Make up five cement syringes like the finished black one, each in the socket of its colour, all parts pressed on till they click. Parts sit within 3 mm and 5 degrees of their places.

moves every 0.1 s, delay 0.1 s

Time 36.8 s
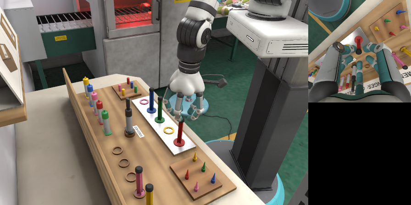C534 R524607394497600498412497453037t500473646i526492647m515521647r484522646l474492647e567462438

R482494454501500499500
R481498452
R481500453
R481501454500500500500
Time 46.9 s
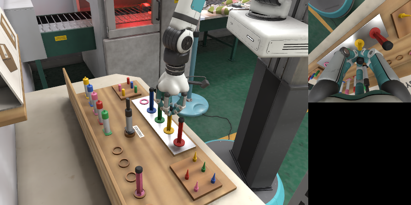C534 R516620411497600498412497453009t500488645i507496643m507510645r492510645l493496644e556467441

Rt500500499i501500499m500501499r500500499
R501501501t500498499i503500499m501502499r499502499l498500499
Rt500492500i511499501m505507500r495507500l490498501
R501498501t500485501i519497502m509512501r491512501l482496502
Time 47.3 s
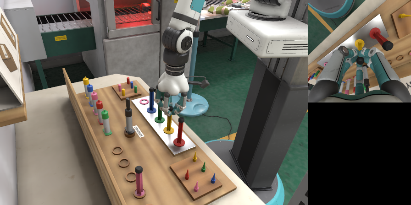C534 R516620411498600499412497453012t500486644i508495642m508511644r492511644l491495643e556467441

R501489501t500489502i520497504m509512502r491513503l480496503
R501479501i510498503m505506502r496506502l489498503
R500467499i502499502l497499502
R498460493m500499501r501498501
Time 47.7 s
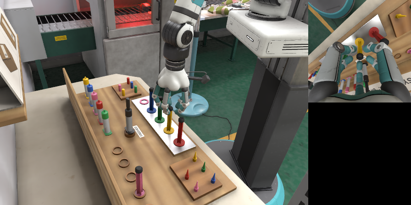C534 R516614411498600499412497453039t500474646i526492646m516522646r484523646l473492646e558465443

R492468477500500499500
R486482461r501499500
R482494453
R482498451
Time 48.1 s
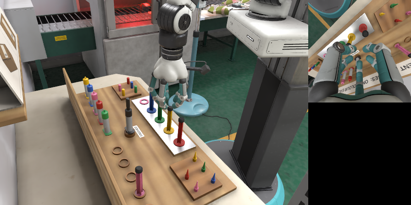C534 R511603399499600499412498453037t500474646i525492646m516521647r485521647l475492647e563461443

R483501452500500499500
R483502452
R482503452500500500500
R483504452
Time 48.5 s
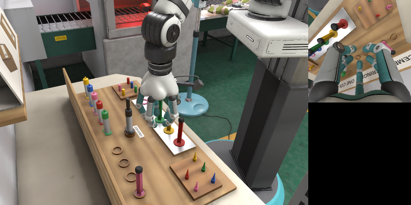C534 R503604377500600500411500454037t500474646i525492646m516521647r485521646l475492647e558471433

R483506453500500500500
R483507454
R485508459
R488508466
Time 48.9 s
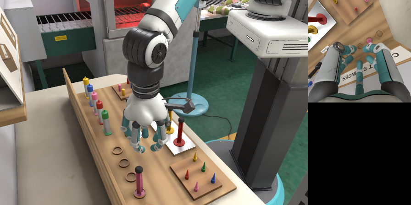C534 R496607357500600501411501454037t500474646i525492646m516521647r485521646l475492647e554486422

R492507478
R496506489
R499503496
hold
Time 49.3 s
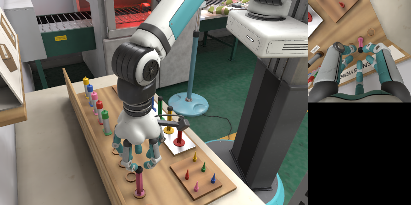C534 R493610348500600500411501453036t500474646i525492646m516521647r485521646l475492647e552498416

hold
hold
hold
R501506501
R502514501
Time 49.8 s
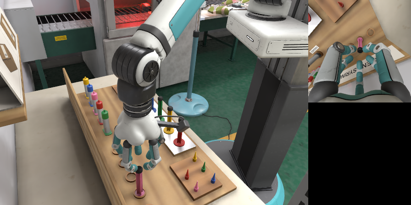C534 R493610348500600500411500453036t500474646i525492646m516521647r485521646l475492647e552499416

R502521501
R501522501
R501518501
R501509501
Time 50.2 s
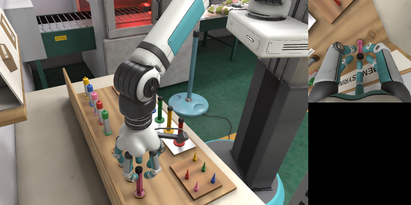C534 R493620348500600500411500453036t500474646i525492646m516521647r485521646l475492647e551504415

R501503501
hold
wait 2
Rt500503500i497501500m498497500r502498500l503501500
R501499502t500506500i494502500m496494500r504495500l506502500
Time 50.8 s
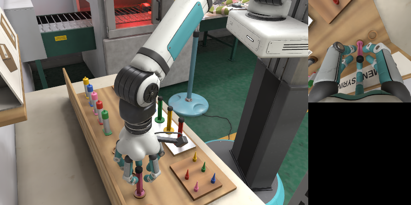C534 R493622348500600500411500453036t500474646i525492646m516521647r485521646l475492647e550506414

R501500502t500509500i491503500m494492500r505492500l509503500
Rt500511500i489503500m493491500r506491500l511504500
Rt500505500i496501499m498498499r502497499l505502499
Rt500509495i486504492m491488492r509488492l514505492
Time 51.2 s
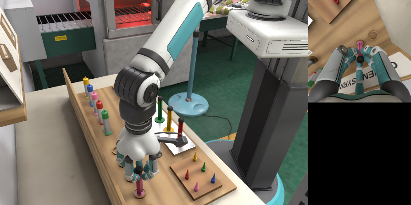C534 R493622348500600500411500453017t500484647i516495647m510513647r490513647l484495647e550506414

R501499501t500501500i498500500m498498500r501499500l502500500
Rt500501501i502499501m501501501r498502501l498499501
Rt500510494i486505491m491487490r509488491l515505490
R501499501t500523483i470510474m481473473r519474474l531511473
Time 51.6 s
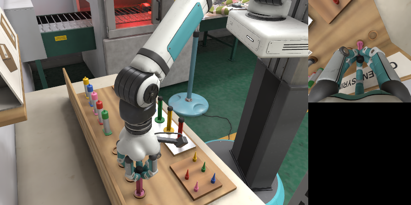C534 R493622348500600500411500453012t500486646i513495646m508511646r491512646l487495646e550506414

R501500501t500529475i462513462m476467460r524468462l538513461
R501499501i469512468m477469462l532513467
R501493501i470512469m478469463r522469464l529512470
R502485502t500526478i470511470
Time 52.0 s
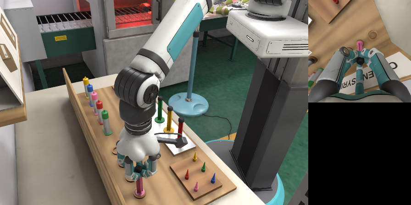C534 R493622348500600500411500453006t500490643i506497641m506509644r494509643l494497641e550506414

R502475503l529512471
R501469507500500499500
R500472523501500498500
R500478541501500498500
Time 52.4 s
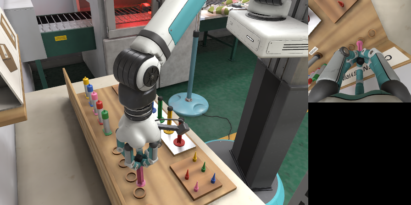C534 R493612350501600500412501453006t500490643i506497641m506509644r494509643l494497641e551500416

R504485550501500498500r522469463l528513471
R508488552502500498500i471512471m478468462
R510491551502500497500
R510492551502500497500
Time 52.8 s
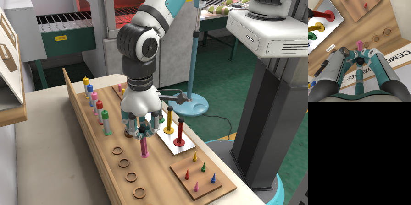C534 R495606371504600502412504453006t500490643i506497641m506509644r494509643l494497641e552484426

R510494552l528514472
R508494552501500498500
R504494552502500497500
R500495552502500497500
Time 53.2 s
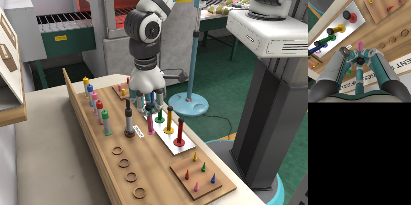C534 R498604393507600503412508454006t500490643i506497641m506509644r494509643l494497641e553473436

R494497551502500497500
R489497551i472513472m478468461r522468462l527515473
R485498550502500498500
R483499549502500498500
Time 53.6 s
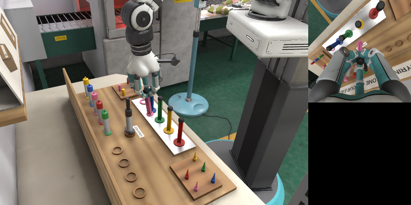C534 R495603414511599505412512454006t500490643i506497641m506509644r494509643l494497641e551468446

R480500548502500497500
R480501548
R481503548501500498500
R484505548502500498500
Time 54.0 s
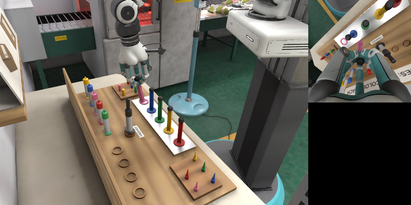C534 R486603435514599507413516454006t500490643i506497641m506509644r494509643l494497641e546469455

R488508541i473513473l526515473
R493509532
R497510521r522468461l525516474
R499508511
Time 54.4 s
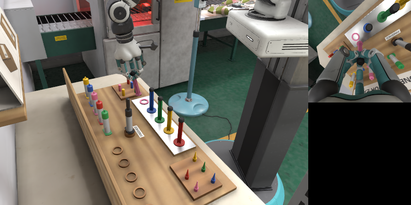C534 R481607451516598508413518454006t500490643i506497641m506509644r494510643l494497641e541472462

R501505504
hold
hold
Ri474513474r522467460
hold
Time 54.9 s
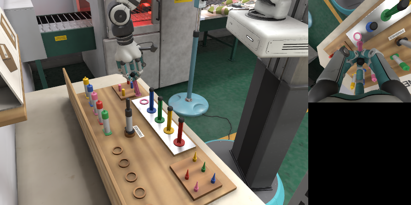C534 R481609452516598509413518454006t500490643i506497641m506509644r494510643l494497641e540473463

Rl524517475
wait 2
R507506504i474514475m478467460r522467459
R514513507
R516516509500499500500
R513514508
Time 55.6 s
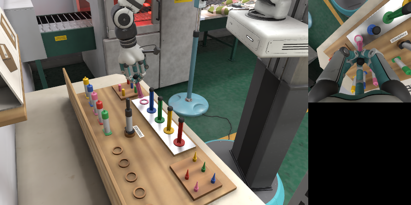C534 R485613454516598509413518454006t500491643i506497641m506509644r494510643l494498641e539473463

R509512506i475514475l523518476
R505509503
R502506502
R501504501
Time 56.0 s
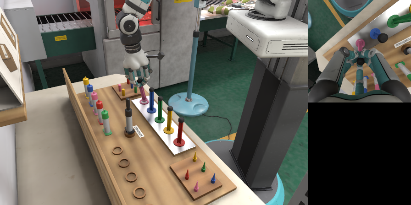C534 R488618455516598509413518454006t500491643i506497641m506510644r494510643l494498642e538475464

R500502500m478467459r522466458
R499501500
R499500500499500501500
R501499501499500502500t500525479i476515476r522466457l522519477
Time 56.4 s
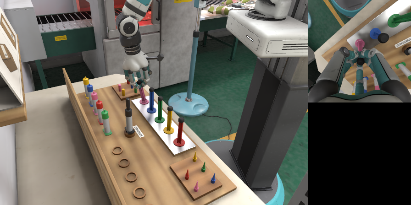C534 R487619455516598509413518454006t500491643i506497641m506510644r494510643l494498642e537476463

R504498503498500505500
R507499504496500508500
R508499505495500509500
R509499505495500509500
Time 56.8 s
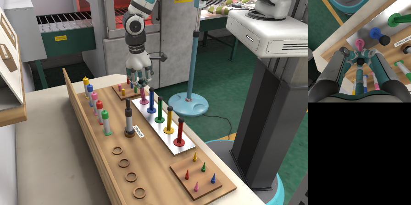C534 R489619456508600505412509453006t500491643i506498641m506510644r494510643l494498642e539473465

R508500505495500508500
R507502504496500506500i476515477m478466458
R505505503498500504500
R503509502
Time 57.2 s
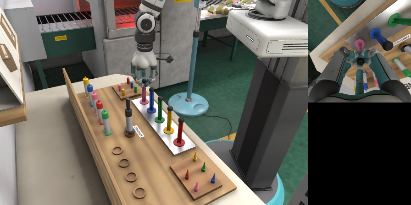C534 R491620457497600499412497453006t500491643i506497641m506510644r494510643l494498642e543469467

R503513501i477515477r522465456l521520478
R503516501i469511467m478469463r522469464l531511467
R503516501
R503516501
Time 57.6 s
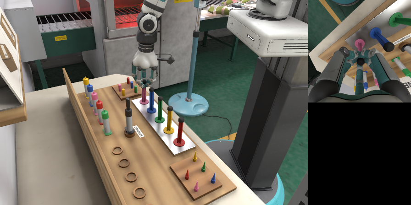C534 R491621457495600498412495453006t500490643i505497641m506509643r494509643l494497641e542469467

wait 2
R502510501t500514491i482507486m487482485r513482485l518507486
R502505501t500500501i499500500m500499500r500499500l501500500
R501503501t500499500i501500500m501500500r499500500l499500500
R501501501
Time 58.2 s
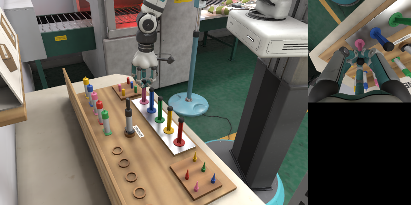C534 R491620457496600499412496453008t500489644i506496642m507510644r493510644l493496642e543469467

Rt500500499m500500499r500500499
R501501501t500500499i501500500m500500499r499500500l499500500
R501500501t500495499i505499500m503504500r497504500l495499500
R501498501t500487501i516496503m508510502r492510502l484496503
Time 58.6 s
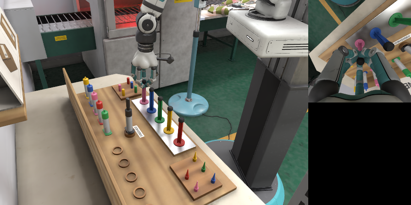C534 R491620457497600499412496453011t500487643i507496641m508511643r492511643l492496642e543469467

R501489501t500485502i521496504m509513502r490513502l479496504
R500478500t500491503i517496505m507509503r493509503l483496505
R498466500i507498503m503504502r498503502l493498503
R492460501500500499500m500500501r500500501
